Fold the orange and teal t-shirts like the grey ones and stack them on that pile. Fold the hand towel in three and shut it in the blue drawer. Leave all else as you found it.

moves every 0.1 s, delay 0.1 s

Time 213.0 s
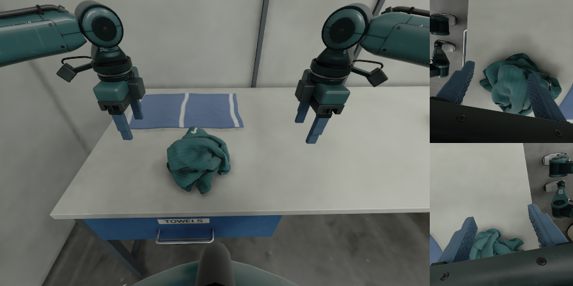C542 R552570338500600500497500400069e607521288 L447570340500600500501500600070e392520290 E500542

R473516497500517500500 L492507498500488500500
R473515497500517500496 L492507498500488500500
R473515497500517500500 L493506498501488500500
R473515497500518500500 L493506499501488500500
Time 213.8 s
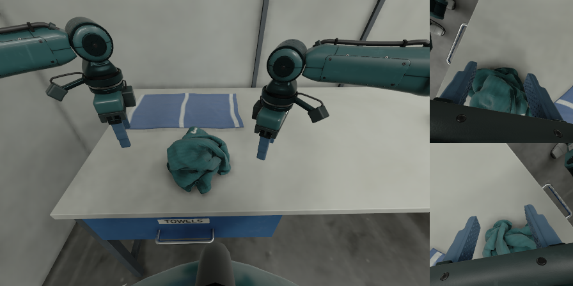C542 R529583336500600500448500415061e594523298 L441576338500600500465500593064e388522287 E500542

R474515497500518500500 L493506498500488500500
R474516497500517500496 L493506498500488500500
R473515497500517501500 L493507498501488500500e495500495
R473515497500517501500 L492507498501488500497e495500495
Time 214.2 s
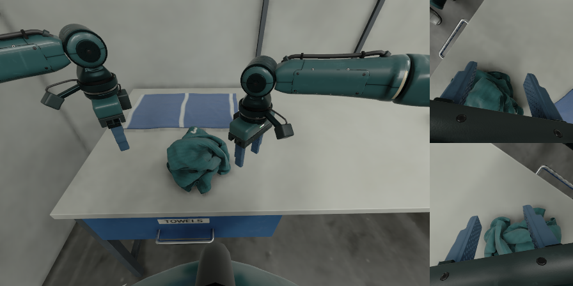C542 R518590335500600500428500431057e586525302 L438578337500600500448500585064e385524285 E500542

R474515497500517500500 L492506498500488500500e496501496
R474515497500517500497 L493506499500488500500e496502496
R474515497500518500500 L493506499500488500500e496502496
R474516497500518500500 L493506498500489500500
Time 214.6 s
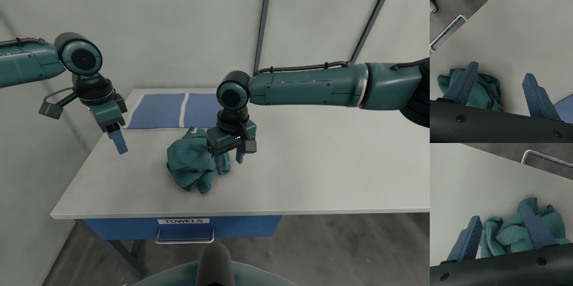C542 R506597333500600500412500452054e576528306 L435581337500600500433500575061e383524283 E500542

R477518499500516500500 L496504499500493500500
R481521501500515500500
R483523501500515500500e480510504 L500500500
R483523501501516500500
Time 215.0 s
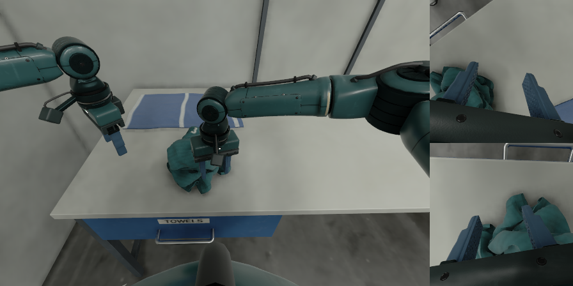C542 R497605333500600499403500475054e566532309 L433582336500600500427500569061e382525282 E500542

R482523501501516500500
R484521501500514500500
R490513500500508501500
hold
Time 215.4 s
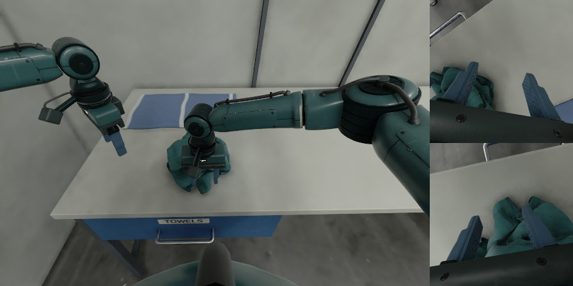C542 R490614333500600500400500496054e558537310 L433583336500600500427500569061e382525282 E500542

R500500500
R500500501500500500500
hold
hold
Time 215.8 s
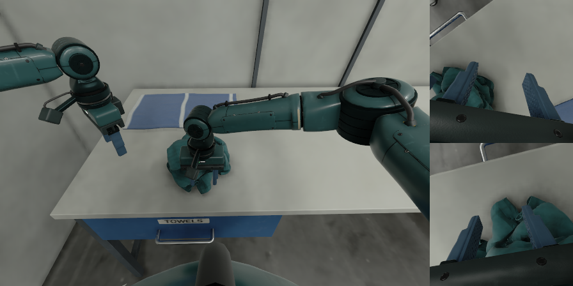C542 R489615334500600500400500497054e557538310 L433582336500600500427500569061e382525282 E500542

R501516503500500500497
R502531506
R502528504
R501515502501500500497
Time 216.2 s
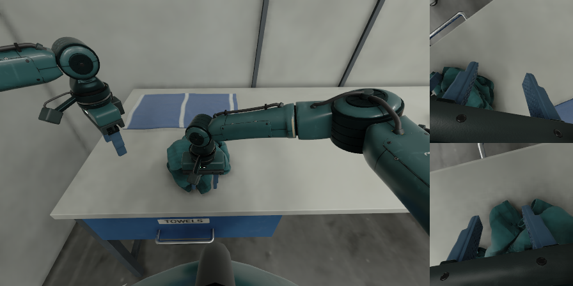C542 R490623335500600499400500497054e556542310 L433582336500600500427500569061e382525282 E500542

R500508500501500500497
R500507500e498502500
R500505500e498499500
hold
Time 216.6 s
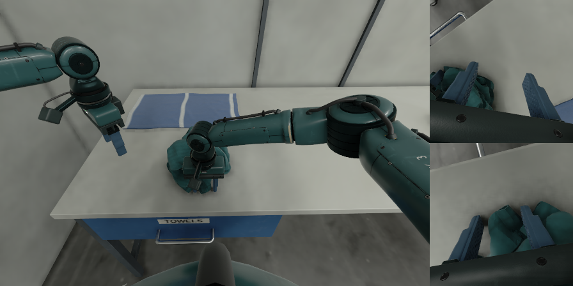C542 R490627335500600500400500497051e555545310 L433582336500600500427500569061e382525282 E500542

hold
hold
hold
R500500500500500500492
hold
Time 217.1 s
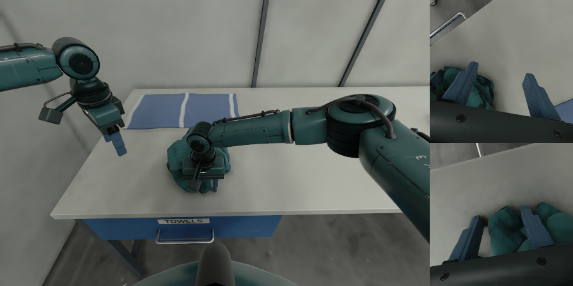C542 R490627335500600500400500497051e555545310 L433582336500600500427500569061e382525282 E500542

hold
hold
R501500500500500500490
R500500500500500500490
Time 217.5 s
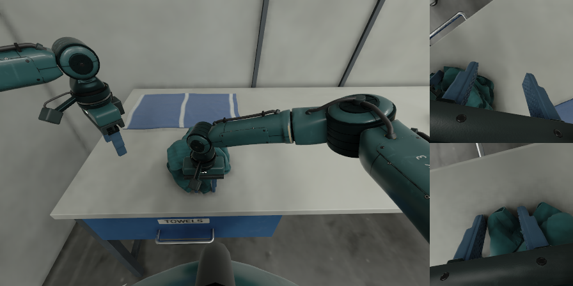C542 R490627335500600500400500497043e555545310 L433582336500600500427500569061e382525282 E500542

hold
hold
R500501500500500500492
hold
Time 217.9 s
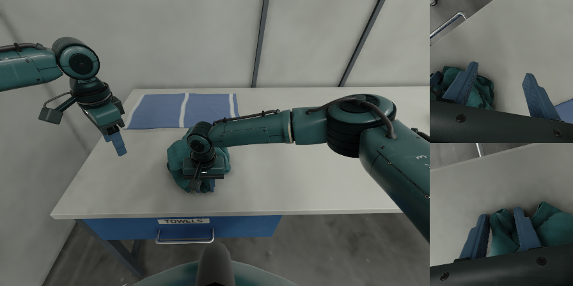C542 R490627335500600500400500497033e555545310 L433582336500600500427500569061e382525282 E500542

hold
hold
R501500500499500500490
R501500500499500500490
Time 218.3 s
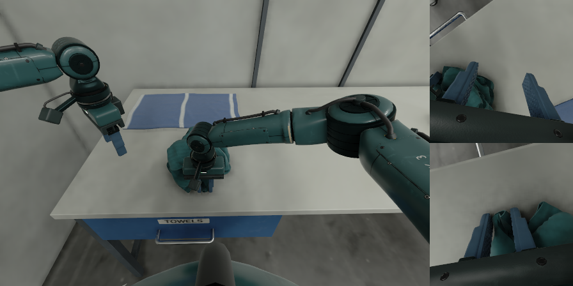C542 R490627335500600500400500497025e555545310 L433582336500600500427500569061e382525282 E500542

hold
hold
R500501500500500500494
hold
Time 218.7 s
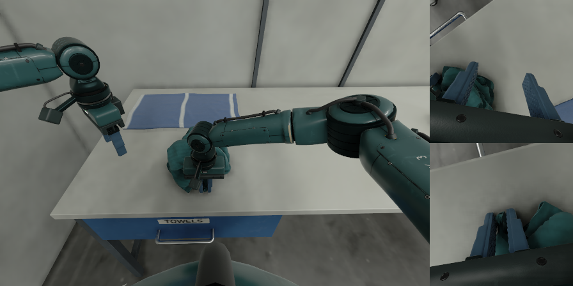C542 R490627335500600500400500497015e555545310 L433582336500600500427500569061e382525282 E500542

hold
hold
R500500500
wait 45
R500501500500500500495
hold
hold
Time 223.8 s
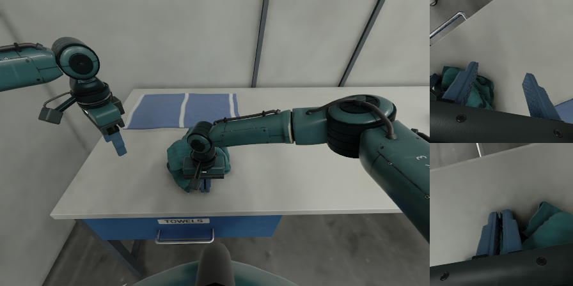C542 R490627335500600500400500497004e555545310 L433582336500600500427500569061e382525282 E500542

hold
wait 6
R502493499
R505486499
R506483499
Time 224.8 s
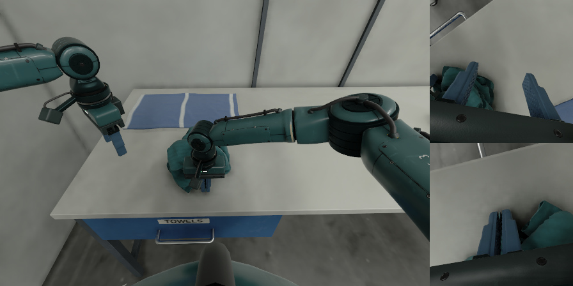C542 R491625335500600500400500497004e556544310 L433583336500600500427500569061e382525282 E500542

R508483499
R516483499
R525483500
R530484500e528486496
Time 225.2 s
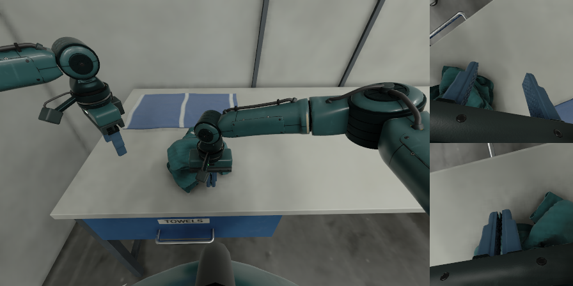C542 R496618335500600500400500497004e562540310 L433583336500600500427500569061e382525282 E500542

R531484500e527486495
R531484500e529488493
R531484501e527487492
R530484501e526489491
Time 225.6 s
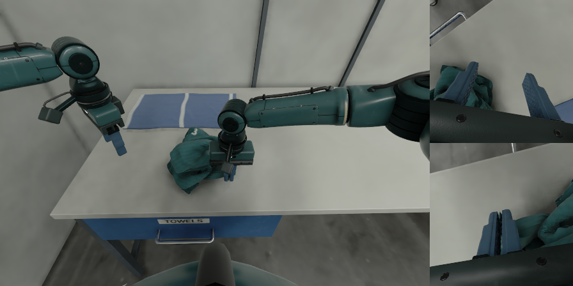C542 R510611335500600500400500497004e574534308 L433582336500600500427500569061e382525282 E500542

R530484500e528491489
R530484500e527491488
R529485500
R518491500
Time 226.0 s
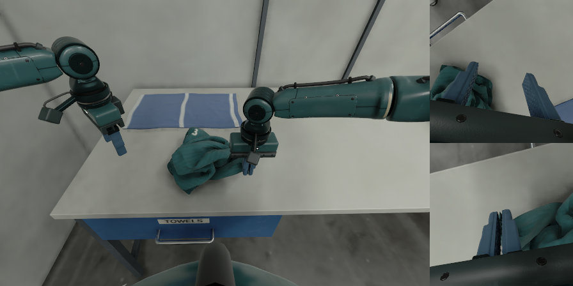C542 R523604335500600500400499497004e586530303 L433582336500600500427500569061e382525282 E500542

R506497500
hold
hold
hold
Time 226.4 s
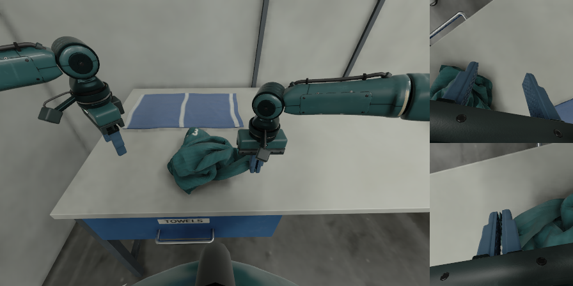C542 R526602335500600499400500497004e590528301 L433582336500600500427500569061e382525282 E500542

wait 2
L510506498500492500500
L521513497501484500500
L525516497501481500500
L524515497501481499500
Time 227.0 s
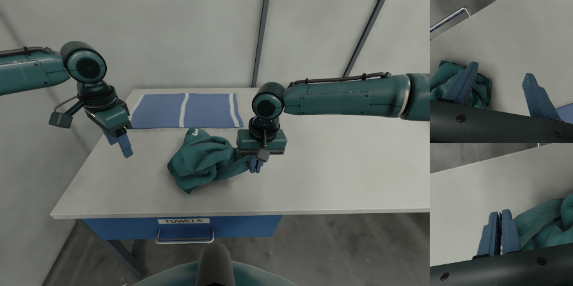C542 R526602335500600499400500497004e590528301 L437585335500600500420500560061e384525284 E500542

L524515496501482499500e512501512
L524515496500482499500e513500512
L525515496500481499500
L525516496501481500500
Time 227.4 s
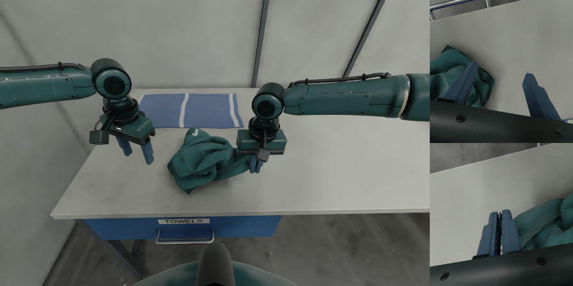C542 R526602335500600499400500497004e590529301 L448592334500600500407500536061e389526290 E500542

L524516496501481500500
L524515496501481499500
L524515496501481499500
L525515496500482499500
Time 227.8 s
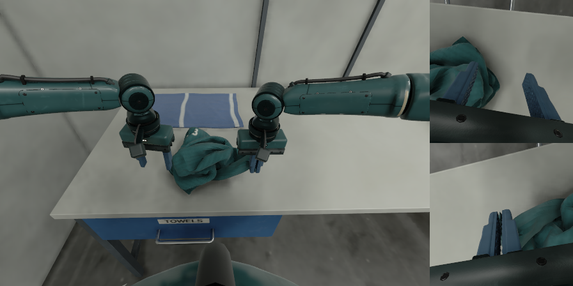C542 R526602335500600499400500497004e590528301 L458598332500600500400500507061e396528295 E500542

L525515497500482499500e519503512
L524515497501481500500
L524514496501481500500
L523514496501483499500
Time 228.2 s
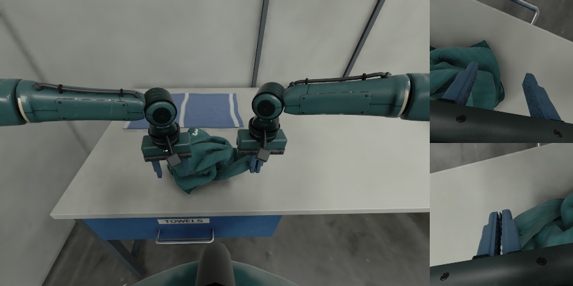C542 R526602335500600499400500497004e590528301 L470606331499600500403499476061e406531302 E500542

L514509498500489499500
L505503499
hold
hold
